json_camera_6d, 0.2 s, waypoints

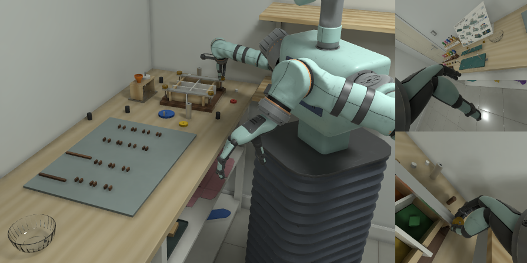R 112 -264 2041, -2 88 48, 31 -45 84, 17, tips 13 24 104, 20 51 104, 6 56 105. L 90 69 852, -2 88 48, 90 -19 38, 81, tips 13 10 103, 18 -89 104, 3 -90 105. Base. Camera 828, 2 -88 -48
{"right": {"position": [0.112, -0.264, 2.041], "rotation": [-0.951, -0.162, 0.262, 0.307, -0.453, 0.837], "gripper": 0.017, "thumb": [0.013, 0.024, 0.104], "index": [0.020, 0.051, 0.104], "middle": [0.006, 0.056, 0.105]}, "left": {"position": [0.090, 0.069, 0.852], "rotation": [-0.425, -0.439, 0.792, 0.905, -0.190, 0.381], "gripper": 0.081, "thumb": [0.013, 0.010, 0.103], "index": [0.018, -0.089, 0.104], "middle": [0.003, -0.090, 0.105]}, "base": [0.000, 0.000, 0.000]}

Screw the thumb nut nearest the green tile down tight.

{"right": {"position": [0.115, -0.264, 2.041], "rotation": [-0.987, -0.092, 0.134, 0.161, -0.472, 0.867], "gripper": 0.017, "thumb": [0.012, 0.023, 0.104], "index": [0.020, 0.052, 0.104], "middle": [0.007, 0.057, 0.105]}, "left": {"position": [0.090, 0.069, 0.852], "rotation": [-0.425, -0.439, 0.791, 0.905, -0.189, 0.381], "gripper": 0.081, "thumb": [0.013, 0.010, 0.103], "index": [0.018, -0.089, 0.104], "middle": [0.003, -0.090, 0.105]}, "base": [0.000, 0.000, 0.000]}
